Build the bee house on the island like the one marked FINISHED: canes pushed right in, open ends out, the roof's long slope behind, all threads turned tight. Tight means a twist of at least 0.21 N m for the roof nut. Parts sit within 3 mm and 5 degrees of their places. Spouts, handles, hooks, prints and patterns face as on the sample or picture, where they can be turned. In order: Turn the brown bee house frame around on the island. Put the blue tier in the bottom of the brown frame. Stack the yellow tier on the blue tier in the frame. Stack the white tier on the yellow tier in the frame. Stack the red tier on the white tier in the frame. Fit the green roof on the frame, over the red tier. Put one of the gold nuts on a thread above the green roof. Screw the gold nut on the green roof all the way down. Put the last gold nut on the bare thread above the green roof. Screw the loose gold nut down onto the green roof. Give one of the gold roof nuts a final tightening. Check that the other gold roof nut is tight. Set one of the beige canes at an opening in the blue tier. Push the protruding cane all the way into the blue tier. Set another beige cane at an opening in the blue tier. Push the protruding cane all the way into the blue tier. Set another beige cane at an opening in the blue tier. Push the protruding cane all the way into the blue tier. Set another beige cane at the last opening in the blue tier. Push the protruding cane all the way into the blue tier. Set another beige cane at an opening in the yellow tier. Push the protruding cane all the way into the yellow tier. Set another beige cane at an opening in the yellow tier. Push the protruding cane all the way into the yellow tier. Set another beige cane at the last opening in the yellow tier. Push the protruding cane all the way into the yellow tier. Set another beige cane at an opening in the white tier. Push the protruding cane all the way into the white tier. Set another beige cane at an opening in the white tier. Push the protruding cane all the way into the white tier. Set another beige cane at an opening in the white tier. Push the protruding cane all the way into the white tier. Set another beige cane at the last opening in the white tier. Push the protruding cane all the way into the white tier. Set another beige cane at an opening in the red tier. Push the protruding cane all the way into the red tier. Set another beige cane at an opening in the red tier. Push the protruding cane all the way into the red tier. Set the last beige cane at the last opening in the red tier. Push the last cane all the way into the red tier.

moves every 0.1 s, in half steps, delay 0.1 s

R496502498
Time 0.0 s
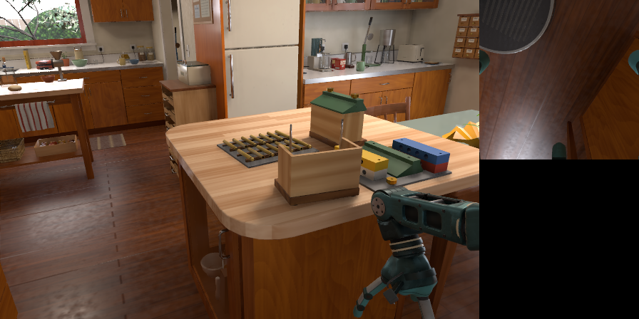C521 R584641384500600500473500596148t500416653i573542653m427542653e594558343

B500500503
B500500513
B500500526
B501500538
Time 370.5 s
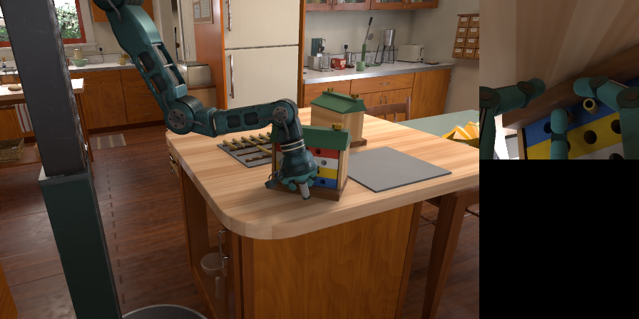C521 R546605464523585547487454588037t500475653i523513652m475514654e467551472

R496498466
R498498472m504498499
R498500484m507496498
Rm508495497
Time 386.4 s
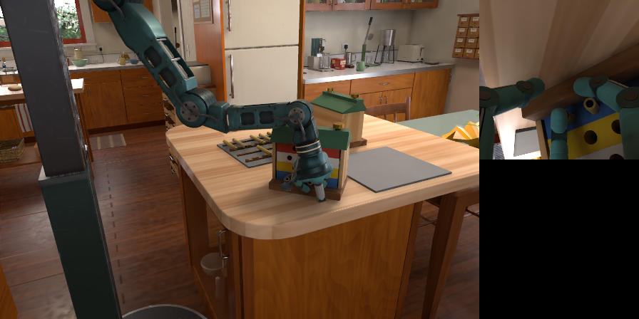C521 R554605461522585548486455588036t500474652i523513653m478513653e476546469

R494498466m493504501
R496498472m504498499
R500498484m507496498
Rm508495498
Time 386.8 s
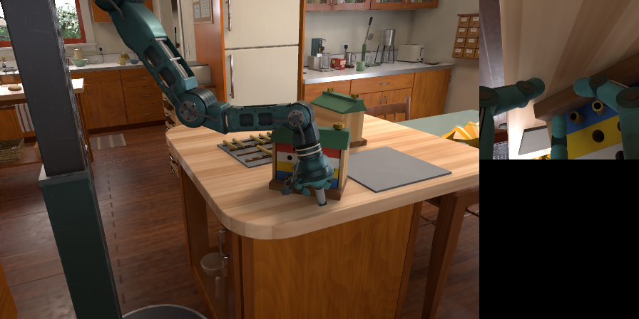C521 R554604455522585548486454588041t500474652i523513653m471517654e477545467

hold
hold
R490500490500502502500t500496500i503502500m498501500
R478498482502506502500
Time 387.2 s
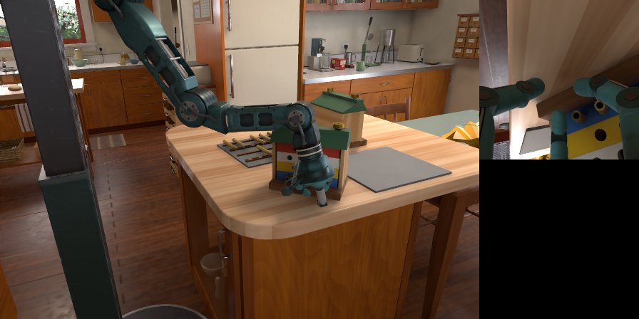C521 R554604455522585548486454588036t500474652i523513653m477513653e476545466

R462494492504516502500t500497500
R446490511504528506500
R426486539508544510500
R411486565514558510500
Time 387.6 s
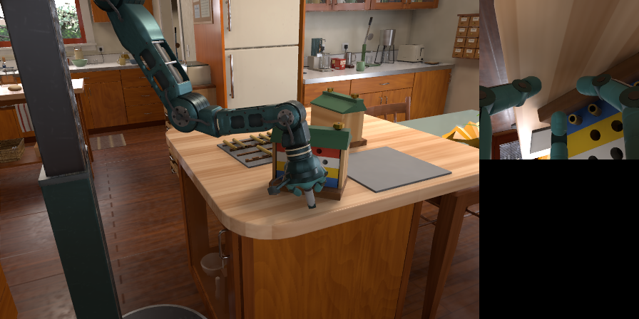C521 R544603455527585546502452588043t500470652i526515653m475515653e466552470

R405490581518564512500
R405494587522566512500
R413498593526566510500
R423502599528564508500
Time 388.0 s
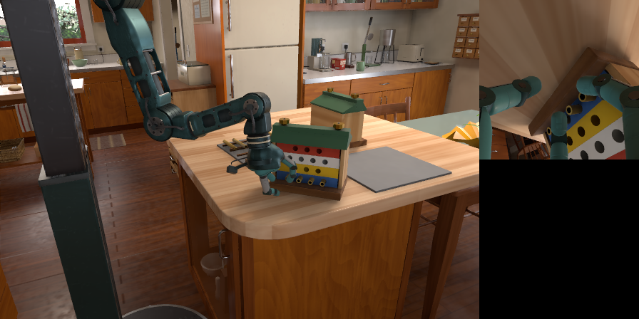C521 R525600472542581540545443569043t500470652i526515653m475515653e444559480

R441502609530562508500
R459502620534562510500
R483500626534558514500
R505498626532554518500
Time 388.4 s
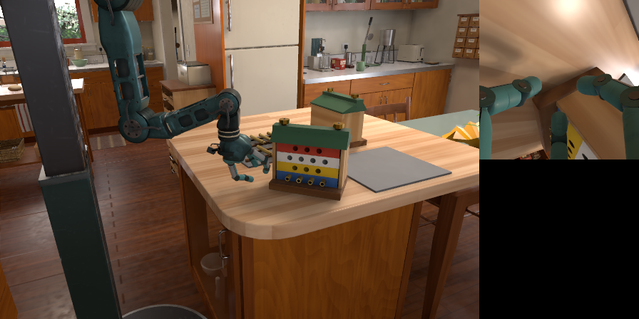C521 R513600496555576534572436527043t500470652i526515653m475515653e430560483

R523494626528552522500
R533492626524548528500
R537492626518546536500
R535492628514546544500
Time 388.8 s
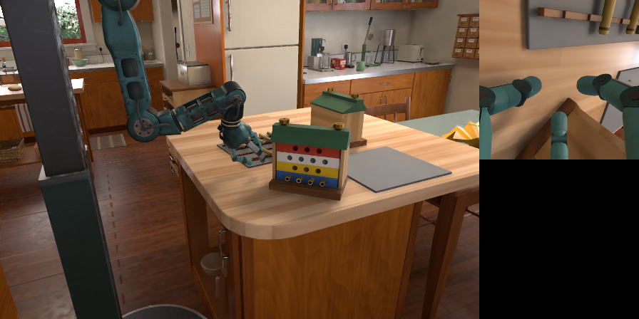C521 R518599522553581526585449486043t500470652i526515653m475515653e444559488

R529492622505546550500
R525490614497544554500
R517486598489536554500
R509484580483528552500
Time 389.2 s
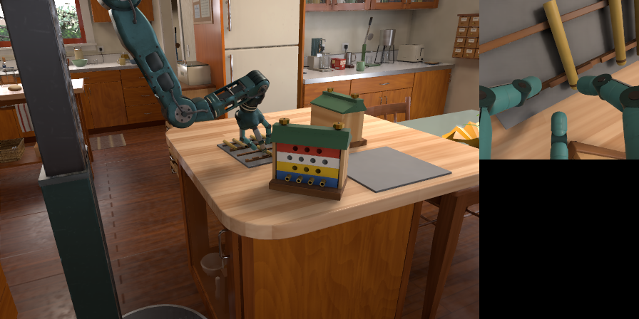C521 R523598547526596512588482455043t500470652i526515653m475515653e469549503

R503496556484518540500
R502510532490510526500
R500518514496504514500
R500516504
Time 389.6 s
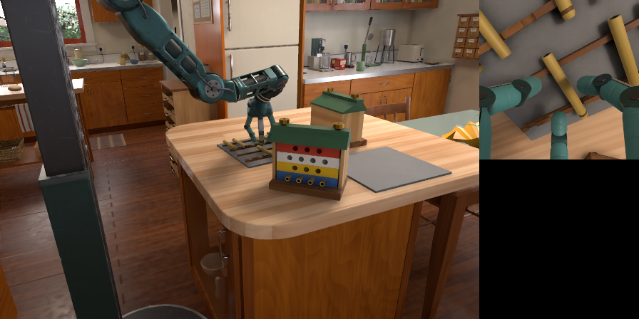C521 R523599556501600500584499446043t500470652i526515653m475515653e481538513

R498510500500500500500
hold
hold
hold
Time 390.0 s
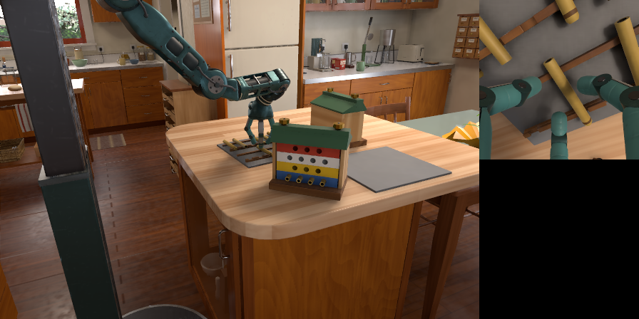C521 R523600557500600499584500446043t500470652i526515653m475515653e481537513

R502516500t500505500i495497500m505497500
R502530500502500500500
R502528500t500505500
R500518500t500503499i496498499m505497498
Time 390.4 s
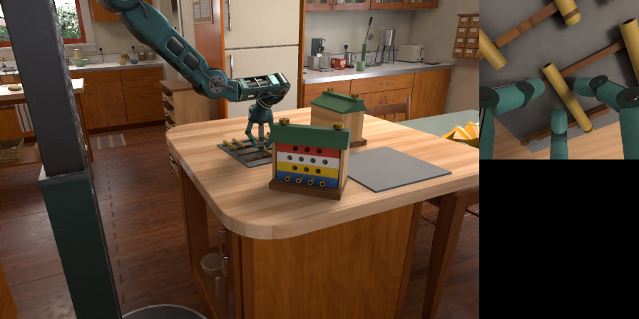C521 R523605557500600500584500446033t500475652i522513653m479512653e482537513

R500510500t500509497i488493495m513493494
Rt500502500i497498499m504498499
Rt500504499i495497498m505497498
Rt500497502i504503503m494504503
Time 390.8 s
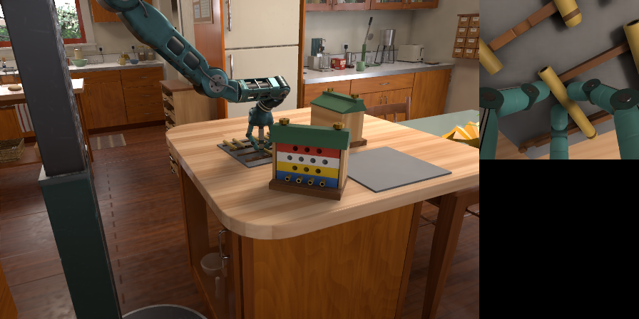C521 R523606557500600500584500446021t500479651i516509651m485508651e482537514

Ri505503502m493504502
Ri505503502m492505503
Rt500501501i499499501m500500501
R498500500t500504500i493496500m508495500
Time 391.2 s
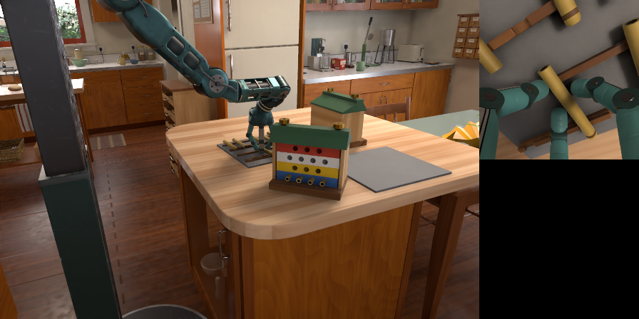C521 R523606557500600501584500446030t500479652i520512653m479512653e482537514

R496502500t500505500i490494499m510494499
Rt500505500i494497499m506497499
Rt500505500i499499499m505497499
R500502498t500505500m501499500
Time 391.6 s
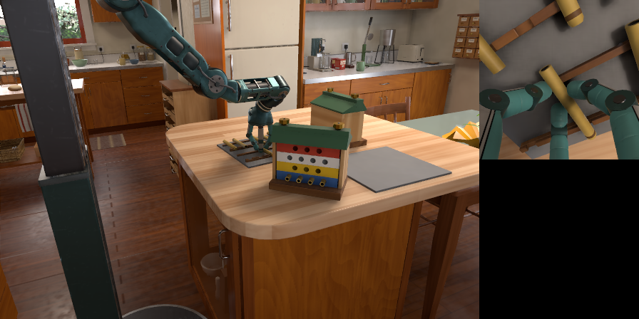C521 R522606557500600501584500446019t500483653i516509654m486508653e482537513

Rt500504498i491495496m507496497
Rt500508495i484491492m512493493
Rt500511493i479488489m517490489
hold
